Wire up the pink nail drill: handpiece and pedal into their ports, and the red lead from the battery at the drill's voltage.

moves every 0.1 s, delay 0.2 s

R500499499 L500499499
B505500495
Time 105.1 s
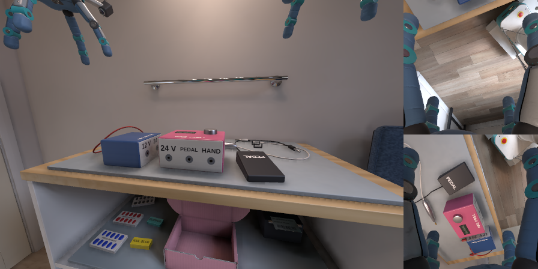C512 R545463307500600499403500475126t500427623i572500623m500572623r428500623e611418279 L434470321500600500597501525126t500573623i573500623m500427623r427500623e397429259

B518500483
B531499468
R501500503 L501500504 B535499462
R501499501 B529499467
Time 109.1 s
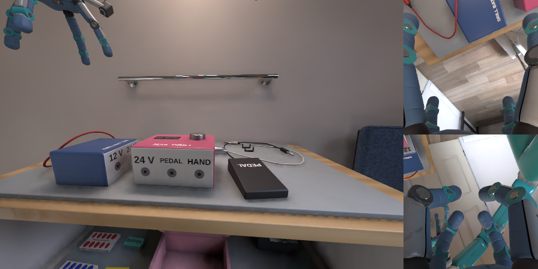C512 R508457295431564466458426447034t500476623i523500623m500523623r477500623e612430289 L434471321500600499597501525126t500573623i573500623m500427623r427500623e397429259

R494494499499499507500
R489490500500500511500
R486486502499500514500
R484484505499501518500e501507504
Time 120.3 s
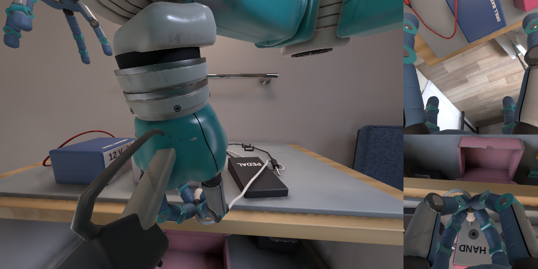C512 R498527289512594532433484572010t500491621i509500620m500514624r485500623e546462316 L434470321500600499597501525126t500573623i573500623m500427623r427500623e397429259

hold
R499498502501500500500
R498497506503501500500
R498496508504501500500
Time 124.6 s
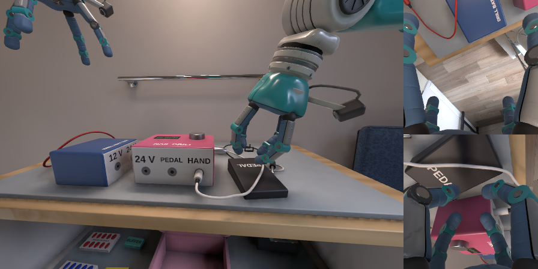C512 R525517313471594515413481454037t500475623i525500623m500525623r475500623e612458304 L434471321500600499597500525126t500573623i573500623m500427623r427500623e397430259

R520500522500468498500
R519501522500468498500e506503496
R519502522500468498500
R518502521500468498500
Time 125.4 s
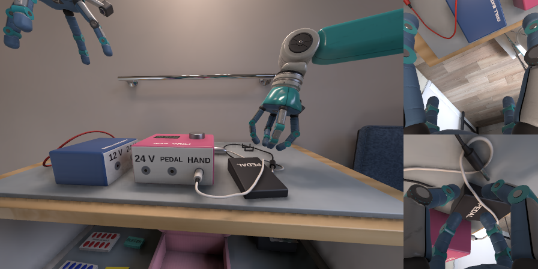C512 R542519333476596484489481402037t500475623i525500623m500525623r475500623e615463303 L434470321500600500597500525126t500573623i573500623m500427623r427500623e397429259

R515502518501473498500
R512501514501479498500
R509501509501485499500
R504500504501492500500
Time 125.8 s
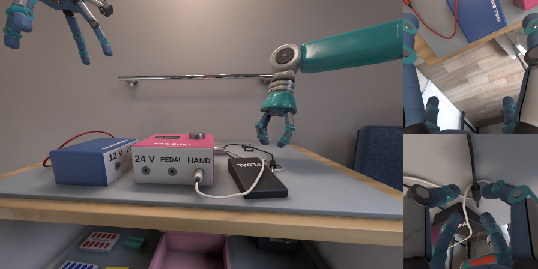C512 R549521341487596477527481406037t500475623i525500623m500525623r475500623e611465307 L434470321500600499597500525126t500573623i573500623m500427623r427500623e397429259

R501499501501497500500
hold
hold
R498504494500501500500t500505500i496500500m500496500r504500500
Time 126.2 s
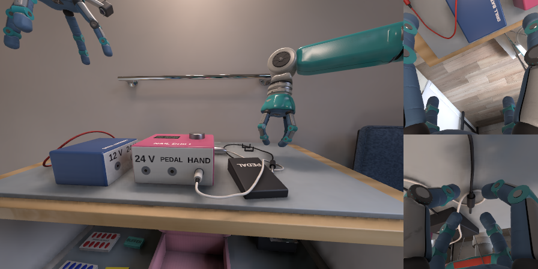C512 R550522342489597477534482408037t500475623i525500623m500525623r475500623e610466307 L434470321500600499597501525126t500573623i573500623m500427623r427500623e397429259

R496510489
R495516486500501500500t500505500m500496500r504500500
R495520486t500505500i496500500m500496500r504500500
R496519491500501500500m500496500r504500500
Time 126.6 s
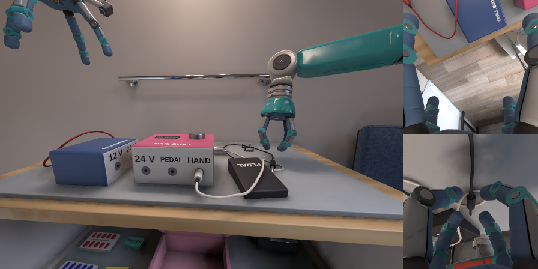C512 R548526338489597477533482407028t500480623i522500623m500522623r479500623e611468307 L434470321500600499597500525126t500573623i573500623m500427623r427500623e397429259

R498515496t500505500i493500500m500496500r504500500
R500509498t500505500i496500500m500496500r505500500
R500504499t500504500i496500500m500495500r505500500
R501505498i496500500m500495500r505500500
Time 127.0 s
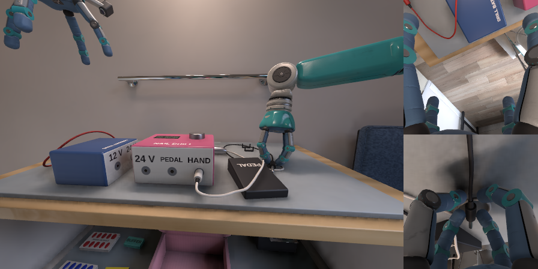C512 R547532337488597478532482407018t500486623i516500623m500518623r483500623e611470307 L434470321500600499597500525126t500573623i573500623m500427623r427500623e397429259

R501506497m500501500r504500500
R501506496t500504498i496500498m500494497r507500497
R501507496t500506498i493500497m500490496r510500495
Rt500505498m500490496
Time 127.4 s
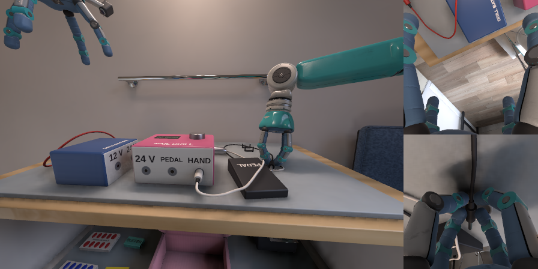C512 R547533337488597478532483407014t500488622i513500622m500516623r485500624e611471307 L434470321500600499597500525126t500573623i573500623m500427623r427500623e398429259

Ri494500497m500490496r510500495
R502501496t500505498i493500497m500489495r511500495
R502495496t500506497i492500496m500488494r512500494
R501488497i491500495m500486493r514500493e499491500
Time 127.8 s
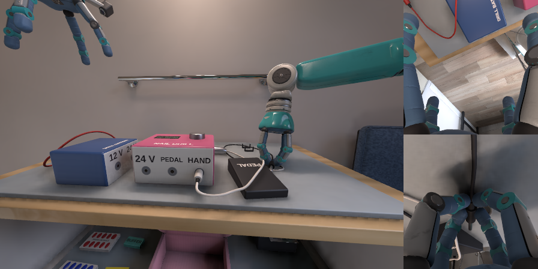C512 R547533337488597478532483407012t500490622i512500622m500515623r486500623e611471307 L434470321500600499597500525126t500573623i573500623m500427623r427500623e398429259

R500482499t500507496i489500494m500485492r515500492
R500482499t500508495i488500493m500483491r516500491
R500484499t500509495i487500493m500482491r518500490
R500490500
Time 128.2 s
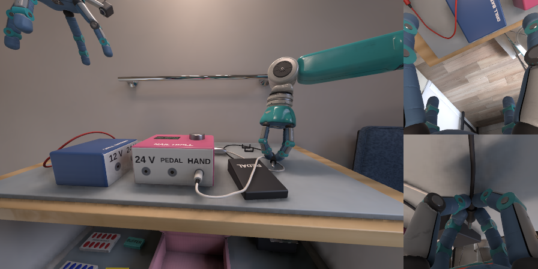C512 R547528336488597477532482407011t500491621i511500621m500515623r486500623e611468307 L434471321500600500597500525126t500573623i573500623m500427623r427500623e397429259

hold
Rm500482490
hold
R501497499
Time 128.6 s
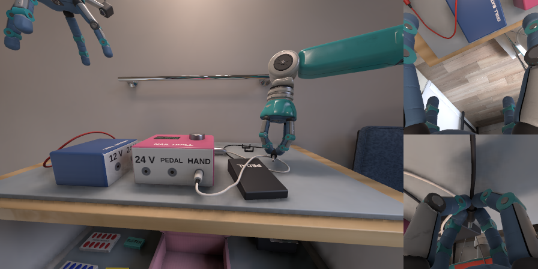C512 R547525336488597477532482407010t500491621i511500621m500515623r486500623e611467306 L434471321500600499597501525126t500573623i573500623m500427623r427500623e397430259

R500488500
R500477501
R499465502500503500500
R499455503500507500500
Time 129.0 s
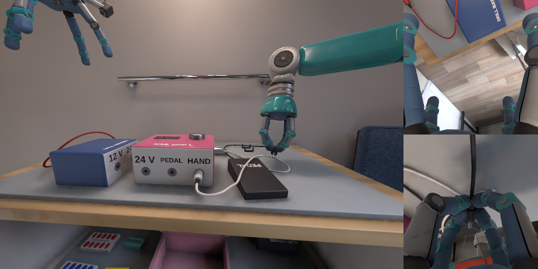C512 R547520337488597477532482407010t500491621i511500621m500515623r486500623e611465306 L434471321500600499597501525126t500573623i573500623m500427623r427500623e397430259

R498449503500518500500
R497446502500530500500e502475492
R494449497499535500500
R489456490499536501500
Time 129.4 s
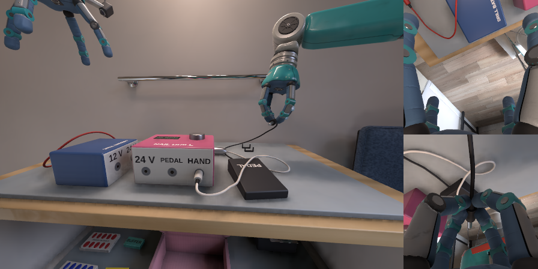C512 R546499338482597481506482402010t500491621i511500621m500515623r486500623e611456304 L434471321500600499597501525126t500573623i573500623m500427623r427500623e397429259

R482468481500536501500
R477480473500537501500
R475494468499537501500e502486492
R475504467499536501500
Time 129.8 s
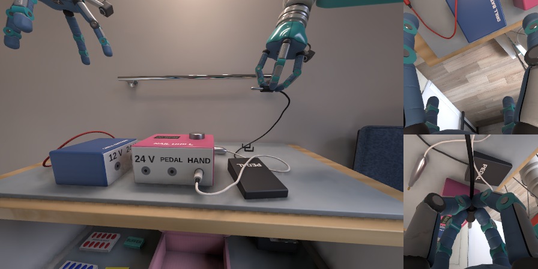C512 R538485331474596494453482413010t500491621i511500621m500515623r486500623e613449300 L434470321500600499597501525126t500573623i573500623m500427623r427500623e397429259

R476510468499537501500
R476512469499537501500
R476513469500537501500t500509495i486500492m500481489r519500489
R476513469500537501500t500511493i484500490m500478487r521500487e476485509
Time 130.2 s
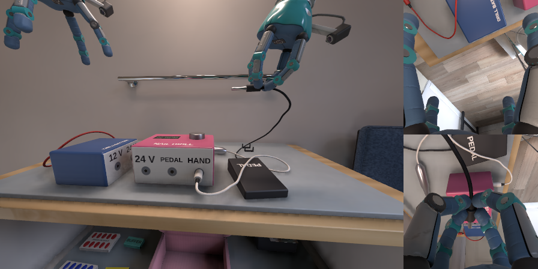C512 R527489318473596508415481451010t500491621i511500621m500515623r486500623e611444299 L434470321500600499597501525126t500573623i573500623m500427623r427500623e397429259

R476514469500537501500t500512492i482500488m500476485r524500485e467482511
R475515469500537501500t500513492i481500487r525500484
R472516470500537501500i481500488m500475485
R470518472500538501500
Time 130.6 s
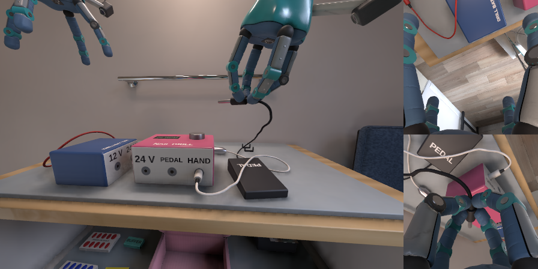C512 R516495305481596522402480503010t500492621i510500621m500515623r486500623e597437304 L434470321500600499597501525126t500573623i573500623m500427623r427500623e397429259

R467522474500537501500
R464526477500536501500m500475484
R461530483500530500500e426503500
R460533489500522500500
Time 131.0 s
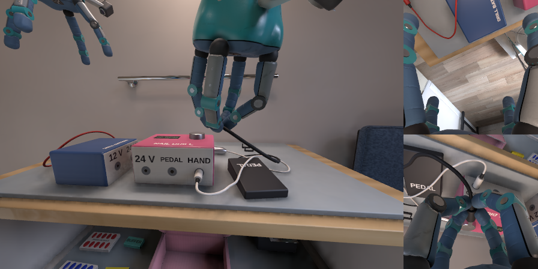C512 R502505294495595530418479554009t500493621i510500621m500515623r486500623e566432308 L434470321500600499597501525126t500573623i573500623m500427623r427500623e397429259

R465534495500512501500
R473534499
R485528502
R494521503t500510494i485500490m500478487r521500487
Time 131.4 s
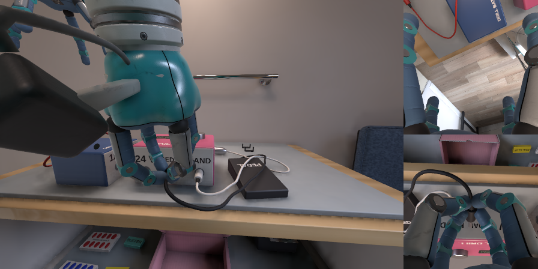C512 R487521291502595530432479570009t500493621i510500621m500515623r486500623e542440307 L434470321500600499597501525126t500573623i573500623m500427623r427500623e397429259

R499511502t500508495i487500492m500480489r519500489
Rt500507496i488500493m500481490r518500490
hold
hold
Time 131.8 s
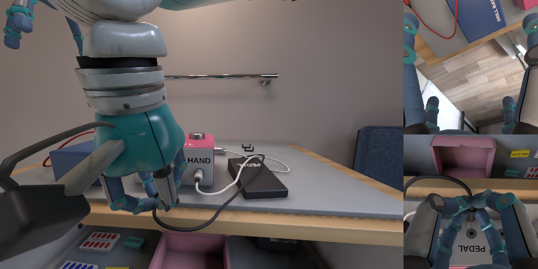C512 R485527292501595530431479570010t500492621i510500621m500515623r486500623e540444309 L434470321500600499597501525126t500573623i573500623m500427623r427500623e397429259

R499498503501501500500
R499497506502502500500
R499497507
R499497509501501500500
R500497514501501500500
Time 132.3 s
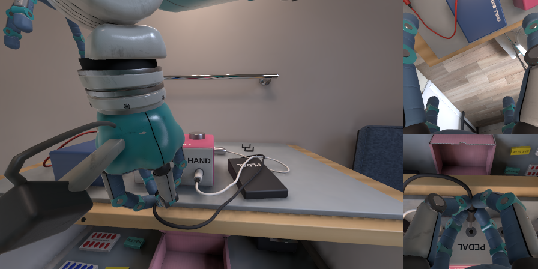C512 R485527294502595531432478570010t500492621i510500621m500515623r486500623e540444309 L434470321500600499597500525126t500573623i573500623m500427623r427500623e397429259

R501497519
R502498522
R502498522t500509495i486500492m500480489r519500489e510499503
R502497517t500510494i484500490m500478487r521500487
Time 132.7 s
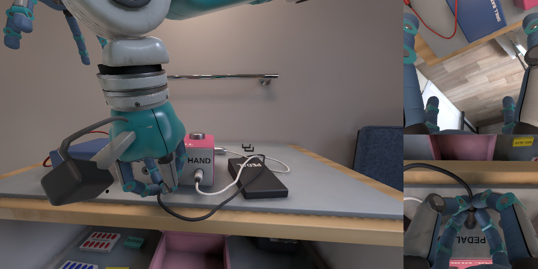C512 R485526301502595532433478571010t500492621i511500621m500515624r486500623e544445310 L434470321500600499597500525126t500573623i573500623m500427623r427500623e397429259

Rt500512492i482500488m500476485r523500485
Rt500513492i481500487m500475484r524500484
Ri481500488
hold
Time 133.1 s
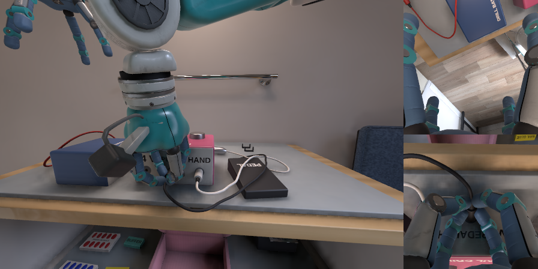C512 R485526305502595531433478571010t500492621i511500621m500515623r486500623e545444311 L434470321500600500597500525126t500573623i573500623m500427623r427500623e397429259

hold
hold
hold
hold
